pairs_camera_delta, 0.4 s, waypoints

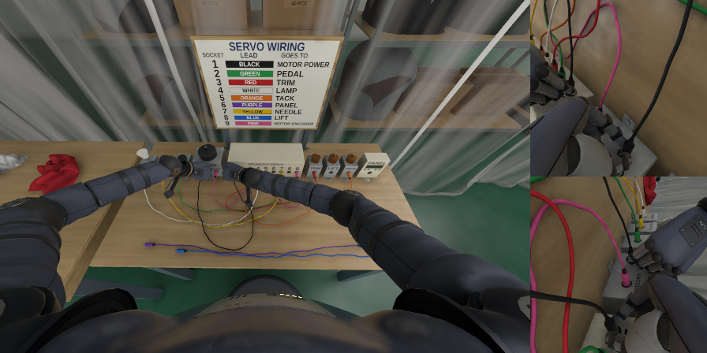R -141 -14 816, -1 -15 99, -100 -7 -2, 1, tips 14 34 124, 16 56 126, 7 45 63, -10 43 57, -22 41 51. L -290 -16 815, -30 -13 95, -91 -27 -32, 0, tips 15 -37 123, 18 -58 125, 7 -45 63, -10 -43 56, -22 -42 51. Base. Head 0 54. Camera 699, 0 -59 -81

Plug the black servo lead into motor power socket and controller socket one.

R: position x=+2 y=-2 z=+3 rotation rx=+0.1 ry=+0.5 rz=+0.1 grip=-1 thumb thumb_x=+1 thumb_y=+3 thumb_z=-1 index index_x=+0 index_y=-3 index_z=-1 middle middle_x=+0 middle_y=+0 middle_z=+0 ring ring_x=+0 ring_y=+0 ring_z=+0 little little_x=+0 little_y=+0 little_z=+0 | L: position x=+0 y=-3 z=+4 rotation rx=+0.2 ry=+0.1 rz=+0.1 thumb thumb_x=+0 thumb_y=-2 thumb_z=-1 index index_x=+0 index_y=+2 index_z=-1 middle middle_x=+0 middle_y=+0 middle_z=+0 ring ring_x=+0 ring_y=+0 ring_z=+0 little little_x=+0 little_y=+0 little_z=+0 | base forward=+0 left=+0 turn_left=+0.0
